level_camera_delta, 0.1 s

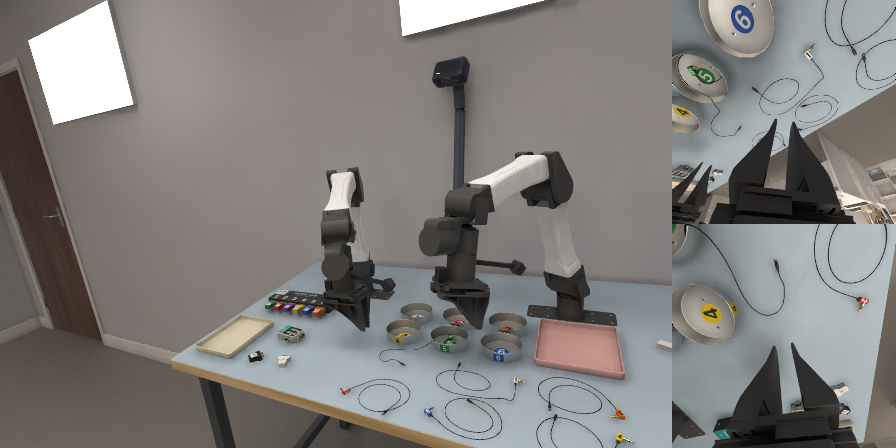R 4 478 873, 0 100 -8, -52 -7 -85, 19. L 235 432 742, -18 97 -14, 9 -12 -99, 19. Camera 1361, -3 24 97, 99 14 0

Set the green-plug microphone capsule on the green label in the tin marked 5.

R535512477501489500500 L541497481492528496499
